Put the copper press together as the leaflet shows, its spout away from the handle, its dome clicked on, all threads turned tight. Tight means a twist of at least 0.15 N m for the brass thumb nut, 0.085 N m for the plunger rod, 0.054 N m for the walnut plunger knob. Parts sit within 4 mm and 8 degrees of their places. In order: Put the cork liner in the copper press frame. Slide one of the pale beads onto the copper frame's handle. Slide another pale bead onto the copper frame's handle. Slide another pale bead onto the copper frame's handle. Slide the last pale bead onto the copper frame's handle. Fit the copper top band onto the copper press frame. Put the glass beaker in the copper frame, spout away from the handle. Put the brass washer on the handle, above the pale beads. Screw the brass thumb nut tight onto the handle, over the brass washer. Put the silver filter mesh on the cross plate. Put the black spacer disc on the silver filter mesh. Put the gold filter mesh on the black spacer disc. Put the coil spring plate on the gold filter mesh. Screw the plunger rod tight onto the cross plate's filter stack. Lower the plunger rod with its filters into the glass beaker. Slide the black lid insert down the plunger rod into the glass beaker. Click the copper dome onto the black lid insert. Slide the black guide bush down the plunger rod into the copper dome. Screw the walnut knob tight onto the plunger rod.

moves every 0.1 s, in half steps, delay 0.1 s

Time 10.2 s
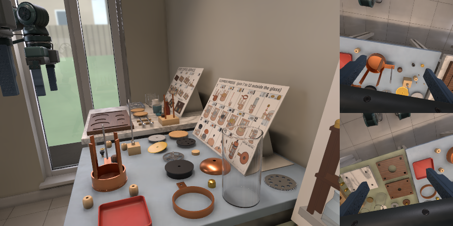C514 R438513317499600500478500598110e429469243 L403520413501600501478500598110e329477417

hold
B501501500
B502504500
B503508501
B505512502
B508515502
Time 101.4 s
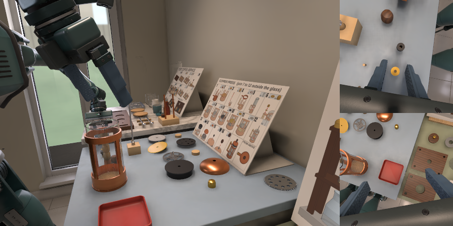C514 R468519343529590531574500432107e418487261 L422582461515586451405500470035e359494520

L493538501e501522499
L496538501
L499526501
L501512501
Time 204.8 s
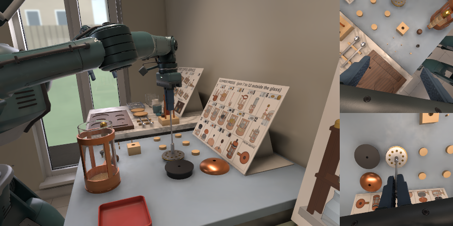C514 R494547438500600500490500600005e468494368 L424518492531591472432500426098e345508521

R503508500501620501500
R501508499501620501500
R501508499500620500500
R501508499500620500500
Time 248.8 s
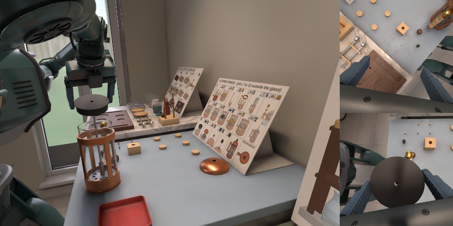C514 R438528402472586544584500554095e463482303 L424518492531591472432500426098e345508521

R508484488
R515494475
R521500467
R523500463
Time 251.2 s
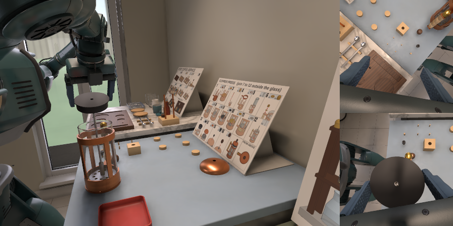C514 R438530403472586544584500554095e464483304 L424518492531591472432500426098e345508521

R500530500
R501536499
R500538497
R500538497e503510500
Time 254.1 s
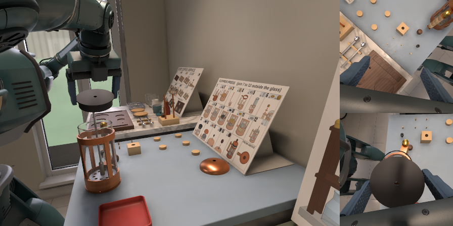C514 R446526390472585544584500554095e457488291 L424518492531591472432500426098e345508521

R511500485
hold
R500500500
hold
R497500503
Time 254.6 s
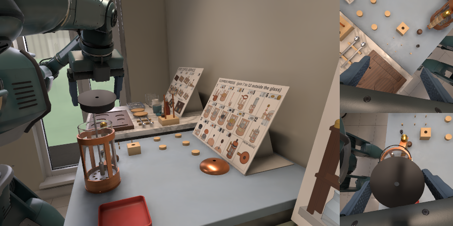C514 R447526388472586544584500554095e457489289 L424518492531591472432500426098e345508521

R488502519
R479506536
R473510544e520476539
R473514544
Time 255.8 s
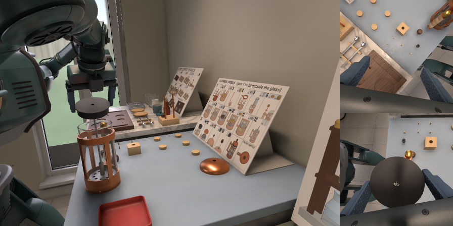C514 R438534403472586544584500554095e464484304 L424518492531591472432500426098e345508521

R500518497493500498500
R500522497485500495500
R501522499485500492500
R501522499486500491500
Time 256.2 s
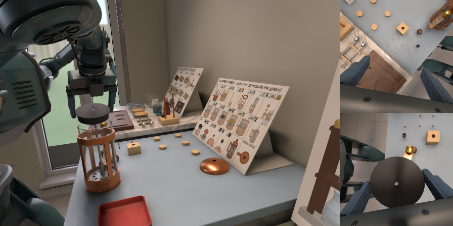C514 R438539402475590535584502554095e466483308 L424518493531591472432500426098e345508521

R500518497
R500514500
R502508496
R503504494
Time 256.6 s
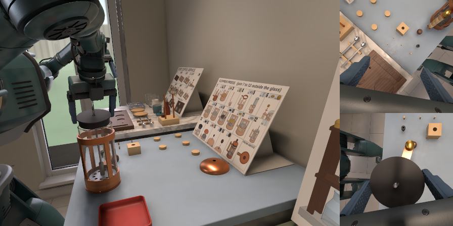C514 R438542402477591533584502554095e466482310 L424518492531591472432500426098e345508521

R503502494499500499500
R503502497494500497500
R501504499493500495500
R500506500492500494500
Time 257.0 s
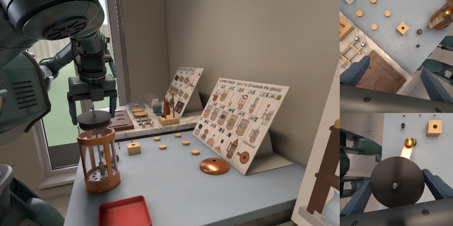C514 R439542401479593531584502554095e466482311 L424518493531591472432500426098e345508521

R500506500489500494500e499476525
R500506503488500492500
R500506503490500493500
R499506501492500494500
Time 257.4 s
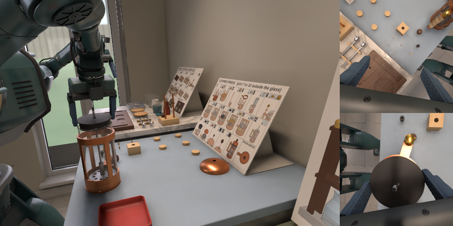C514 R439544401484596523584501554095e466477317 L424518493531591472432500426098e345508521

R499506501493500495500
R497506503494500497500
R499504501
hold
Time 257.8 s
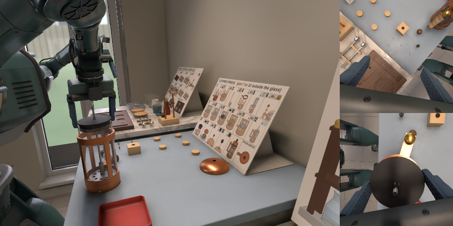C514 R438545402486597519585502553095e466475320 L424518493531591472432500426098e345508521

hold
R500502500500500500513
hold
hold
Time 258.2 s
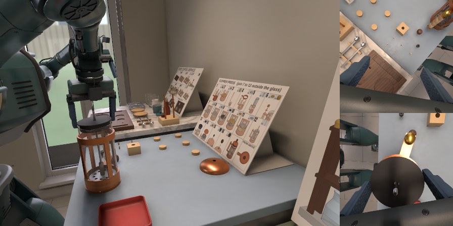C514 R438545401486597519585502553106e466476320 L424518492531591472432500426098e345508521

hold
R500486500
R500464500
R501438501500508500500
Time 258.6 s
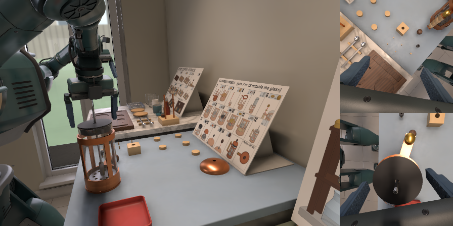C514 R439540402486597519585502553108e466474319 L424518492531591472432500426098e345508521

R507416502500520497500
R531416504500528494500
R565436511503530494500e481476488
R593462518504530496500e492490497
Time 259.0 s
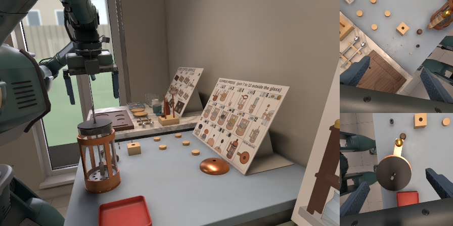C514 R448524403494597523594498534108e461468316 L424518492531591472432500426098e345508521

R607484519502532496500e501500504
R608496520504532496500e507506510
R608500520504530496500
R608504517506530495500
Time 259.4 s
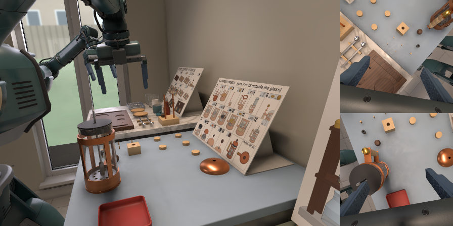C514 R469523407501597526599495514108e462469318 L424518492531591472432500426098e345508521

R607514519506530495500
R604528519507530496500
R598544518507530496500
R588562516507532496500e517524522
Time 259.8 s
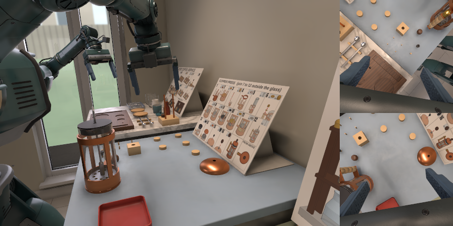C514 R491528411510595529599492491108e466474322 L424518492531591472432500426098e345508521

R576576515510532496500e518528519
R566586513510530496500e518534516
R560592512510528496500
R556594514511528498500
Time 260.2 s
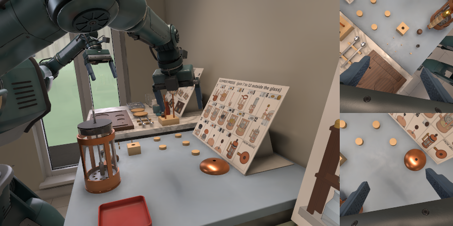C514 R507546414519593532595492468108e470481327 L424518492531591472432500426098e345508521

R553594511513530499500
R553594511514530498500
R553594511513528496500
R553594511514528498500
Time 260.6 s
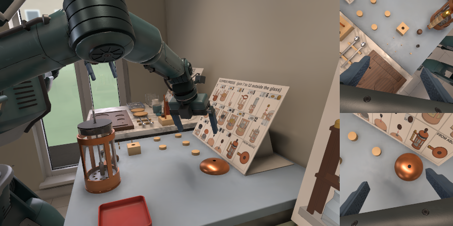C514 R520568416528589535584495446108e474492332 L424518492531591472432500426098e345508521

R552592512516528499500e513556535
R545582510513524499500e507548531
R532560508510516499500
R518538505507510499500
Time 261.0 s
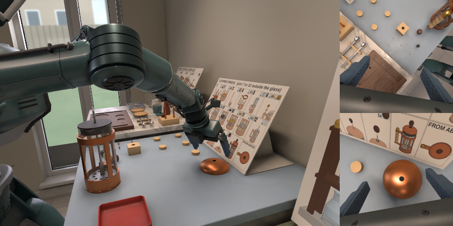C514 R529583418534586538574500433108e476502338 L424518493531591472432500426098e345508521

R507516502
hold
R500500500
hold
R501508499
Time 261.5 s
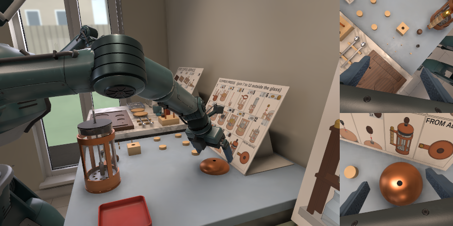C514 R529584418535586538574500432108e476504338 L424518492531591472432500426098e345508521

R502518496
R502526496
R501530499
R500530500
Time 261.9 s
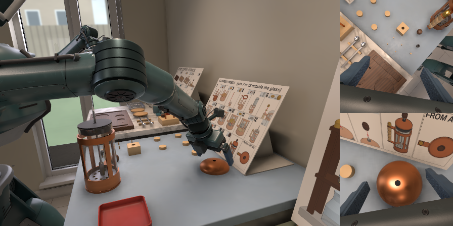C514 R530589417535586538574500432108e476507339 L424518492531591472432500426098e345508521

R500526500
R500518500500500500480
hold
hold
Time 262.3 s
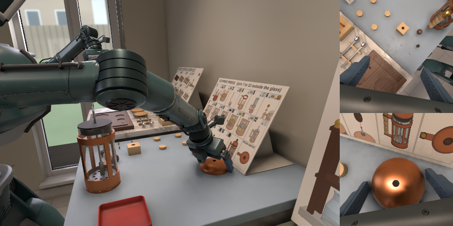C514 R530593417535586538574500432099e476509340 L424518492531591472432500426098e345508521

hold
hold
hold
R499490501499498501491
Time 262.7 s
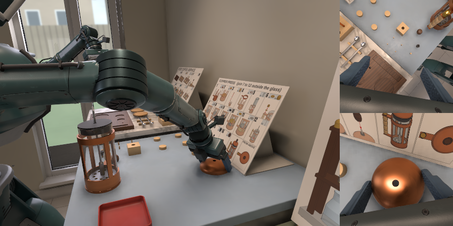C514 R530593417535586538573500432094e476509340 L424518492531591472432500426098e345508521

R499470501496492501500
R486448497490478501500
R458432490480458502504
R434428484476444503500
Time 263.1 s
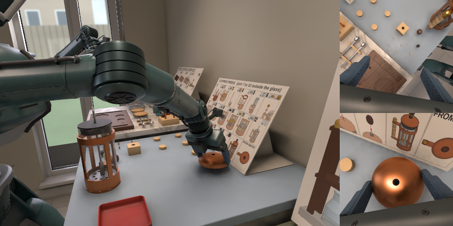C514 R526583416528589536584496446093e476504336 L424518492531591472432500426098e345508521

R422432480477438505500
R416438477480436505500
R415438478483434508500
R415438478486434508500e491468473
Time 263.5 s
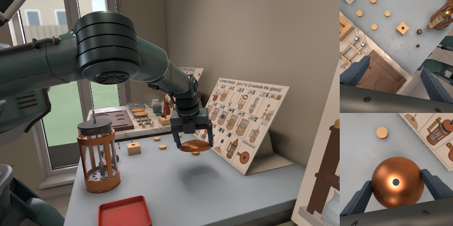C514 R508569412509595531599494491093e474496328 L424518492531591472432500426098e345508521

R415438478490432509500e491470476
R413438477493432510500
R413438477495434510500
R413438477498434513500
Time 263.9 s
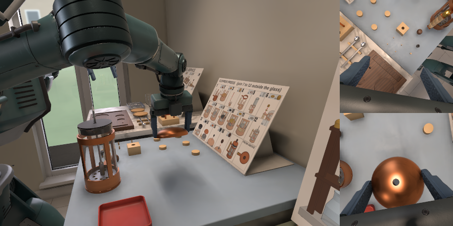C514 R489556407488596525592501540093e472490322 L424518492531591472432500426098e345508521

R413438477502434514500
R412438478506432516500
R415436478509434516500
R415436478512436516500
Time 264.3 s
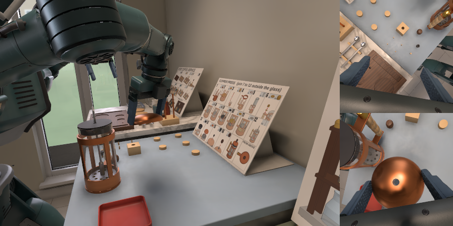C514 R471542402468593518561506579093e471489319 L424518492531591472432500426098e345508521

R416438477515438516500e496496490
R427448480515448516500e496494493
R447460486512462513500e499500496
R468476492508476509500
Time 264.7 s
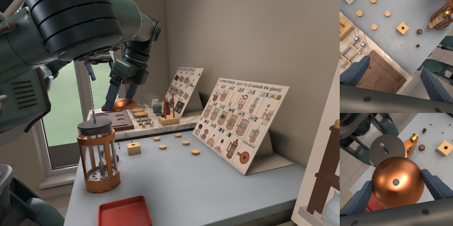C514 R455530398451586512524500597093e471488317 L424518492531591472432500426098e345508521

R486490497
hold
R500500500
hold
R490500501
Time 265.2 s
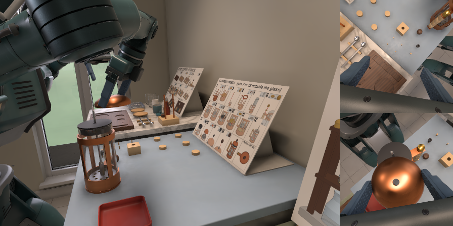C514 R454529398450586512522500598093e471489317 L424518492531591472432500426098e345508521

R470500506
R456500511
R451502512
R456502511
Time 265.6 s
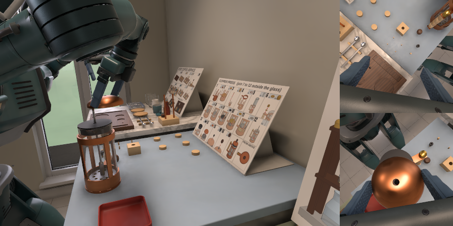C514 R444530400450586511522500598093e471488318 L424518492531591472432500426098e345508521

R460500510
R469500507
R477500505
R487504504e499494501
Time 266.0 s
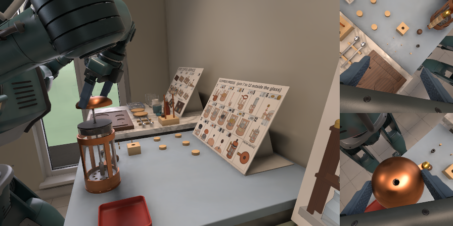C514 R438530401450586512522500598093e471487319 L424518492531591472432500426098e345508521

R496508501
R500518500
R500530500
R500538500
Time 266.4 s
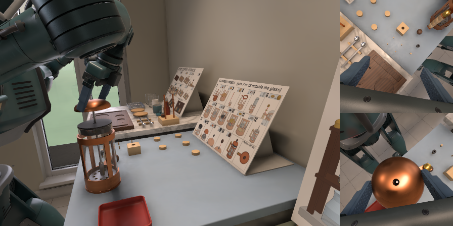C514 R438534401450586512522500598093e471488319 L424518492531591472432500426098e345508521

R500542500
R501538499
R501530499
R500518500
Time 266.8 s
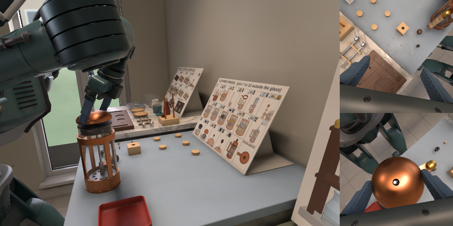C514 R438542401450586512522500598093e472493319 L424518492531591472432500426098e345508521

hold
hold
R499502499500500500518
hold
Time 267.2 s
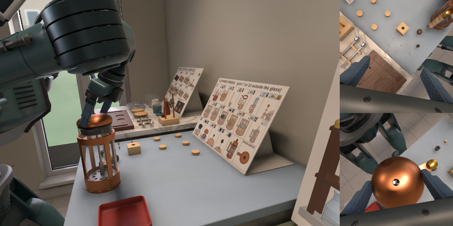C514 R438542401450586512522499598094e472493319 L424518492531591472432500426098e345508521

R500502500
hold
R500498500
R500484500
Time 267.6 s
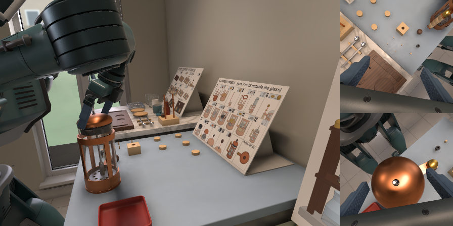C514 R438542401450586512522500598110e472493319 L424518492531591472432500426098e345508521

R500468500e494476500
R497464500e494476503
R496468501
R499482501
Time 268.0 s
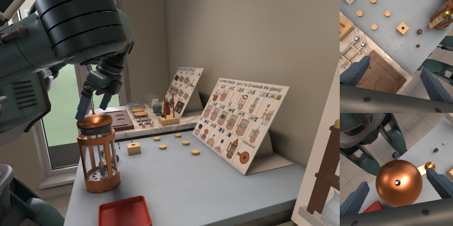C514 R437535401450586512522499597110e471489319 L424518492531591472432500426098e345508521

hold
hold
R500500500500500500460
R500500500500500500460
R500500500500500500460
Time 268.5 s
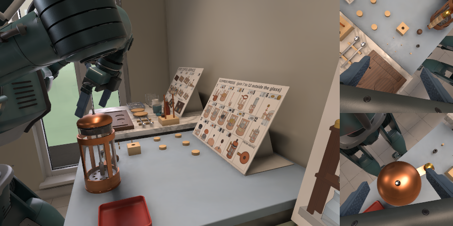C514 R438535401450586512522499597100e471489319 L424518492531591472432500426098e345508521

R500500500500500500460
R500500500500500500460
R500500500500500500460
R500500500500500500460
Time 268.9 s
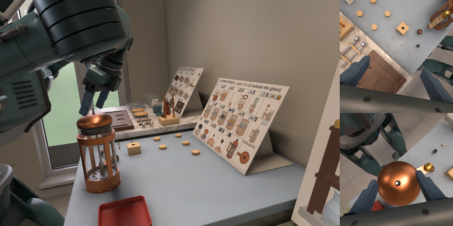C514 R438535401450586512522499597059e471489319 L424518492531591472432500426098e345508521

R500500500500500500460
R500500500500500500464
hold
hold
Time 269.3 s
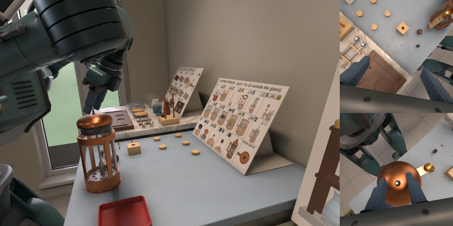C514 R438535401450586512522499597023e471489319 L424518492531591472432500426098e345508521

hold
hold
R500506500
R500512500
